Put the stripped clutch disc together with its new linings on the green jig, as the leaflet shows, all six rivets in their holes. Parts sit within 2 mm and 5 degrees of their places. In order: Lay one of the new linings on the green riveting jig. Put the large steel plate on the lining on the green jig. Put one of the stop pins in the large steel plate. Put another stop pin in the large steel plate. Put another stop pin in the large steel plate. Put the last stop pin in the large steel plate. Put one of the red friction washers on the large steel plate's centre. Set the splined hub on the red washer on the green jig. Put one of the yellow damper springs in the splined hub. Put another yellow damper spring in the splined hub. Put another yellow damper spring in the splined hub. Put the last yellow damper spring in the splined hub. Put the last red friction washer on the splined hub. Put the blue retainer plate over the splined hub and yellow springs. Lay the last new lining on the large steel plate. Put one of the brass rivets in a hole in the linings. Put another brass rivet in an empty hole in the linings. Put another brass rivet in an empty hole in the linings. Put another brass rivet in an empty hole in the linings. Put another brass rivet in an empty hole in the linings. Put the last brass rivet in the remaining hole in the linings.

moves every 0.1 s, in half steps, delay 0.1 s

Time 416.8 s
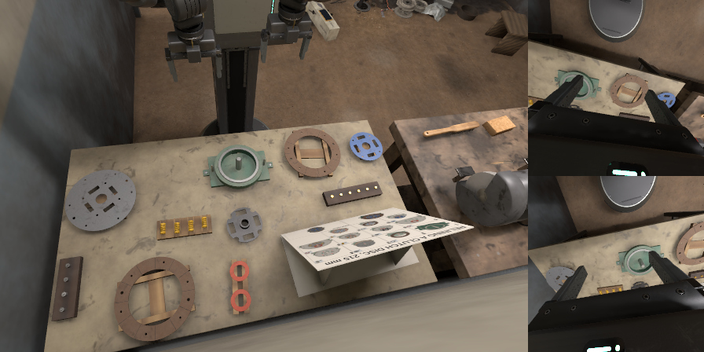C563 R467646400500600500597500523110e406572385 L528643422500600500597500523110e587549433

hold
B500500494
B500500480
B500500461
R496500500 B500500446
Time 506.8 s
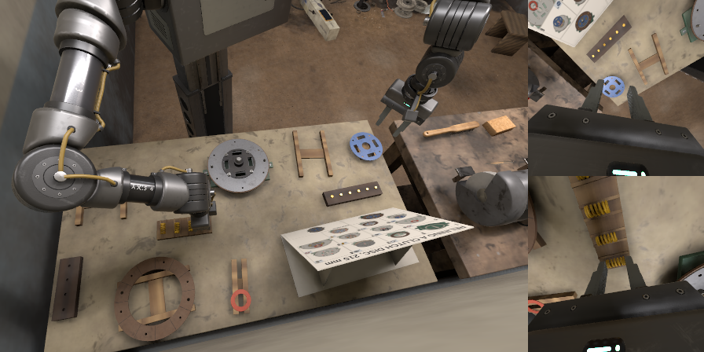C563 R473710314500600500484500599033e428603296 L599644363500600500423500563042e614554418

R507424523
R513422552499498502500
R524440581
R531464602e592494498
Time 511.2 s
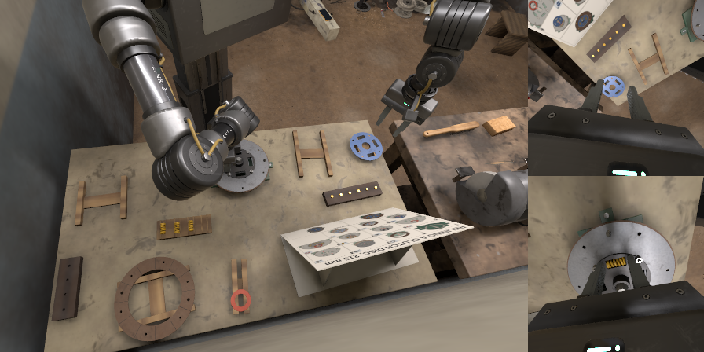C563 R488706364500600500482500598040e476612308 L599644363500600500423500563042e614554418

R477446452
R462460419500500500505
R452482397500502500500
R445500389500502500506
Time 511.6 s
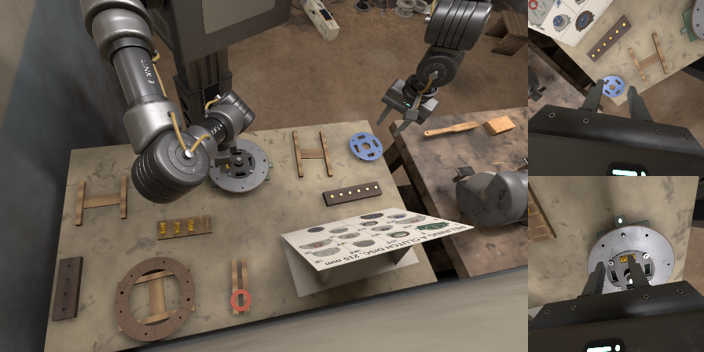C563 R484696355500600500481500598040e468602301 L600644363500600500423500563042e614554418

R445506384500502500500e345466467
R446508387
R451512390500502500500
R454520396
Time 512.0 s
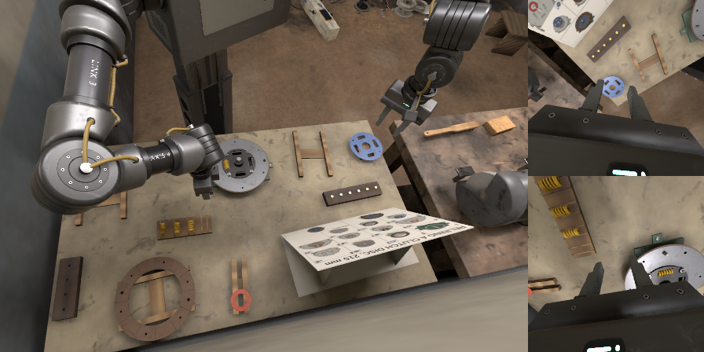C563 R473697332500600500483500598046e437595294 L599644363500600500423500564042e614554418

R457530407500502500500
R466536431
R479538457
R491532481
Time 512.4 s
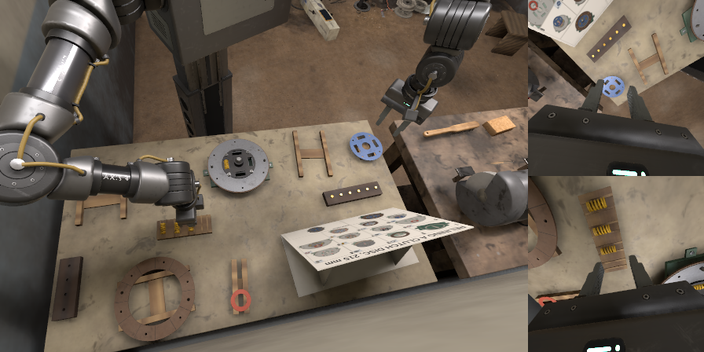C563 R464702313500600501484499599046e419595295 L599644363500600500423500563042e614554419

hold
hold
hold
R500500500
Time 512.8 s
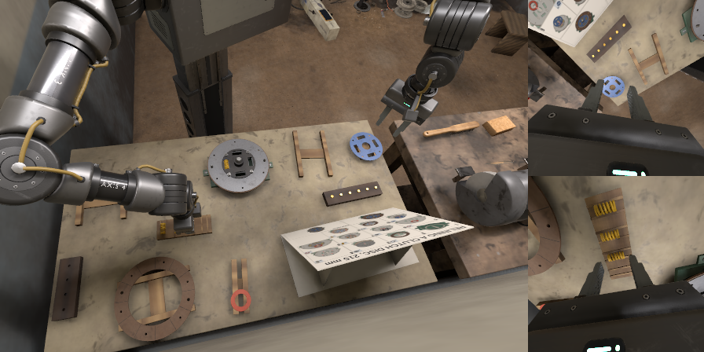C563 R463706311500600500484500599046e418597296 L599644363500600500423500563042e614554419

R500502500
R500514500e505502499
R500524500
R502526501
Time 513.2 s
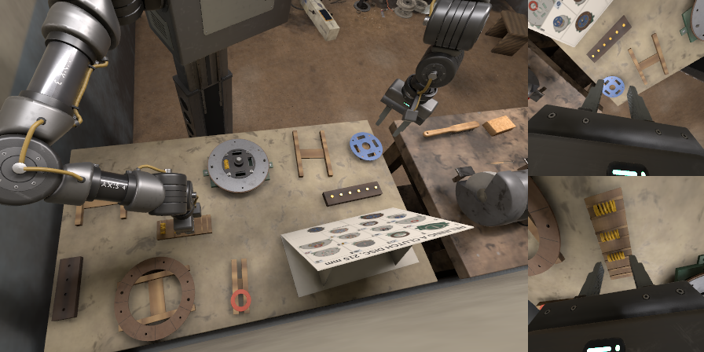C563 R463707311500600500484500599046e418598296 L599644363500600500423500564042e614554418

R500524500
R500516500
R498512499
hold
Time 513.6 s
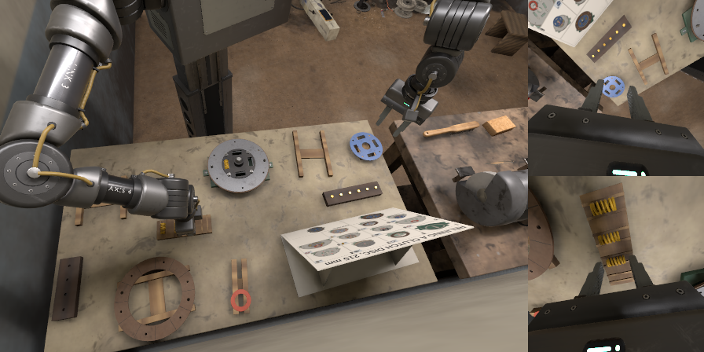C563 R463712311500600500484500599046e420601296 L599644363500600500423500564042e614554418

hold
R502500501
R502500501500500500460
R500500500500500500460
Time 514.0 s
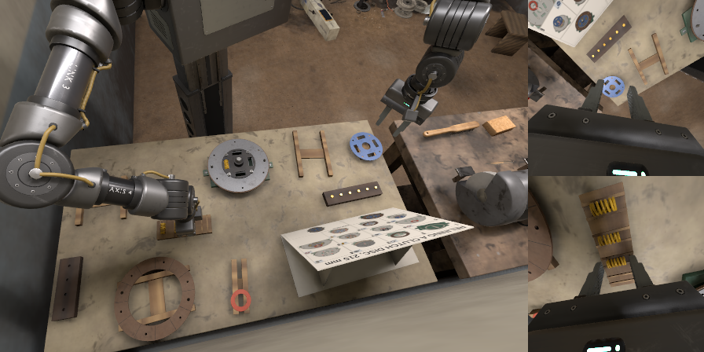C563 R463713311500600500484500599046e420601296 L599644363500600500423500563042e614554418

R500500500500500500460
hold
R500500500500500500466
hold
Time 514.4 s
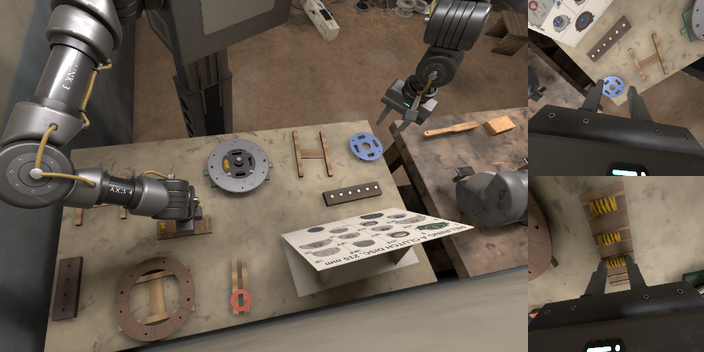C563 R463713311500600500484500599033e420601296 L599644363500600500423500563042e614554418

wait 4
R499488502
R499472502
R500448500500496500500
R502432504500490500500
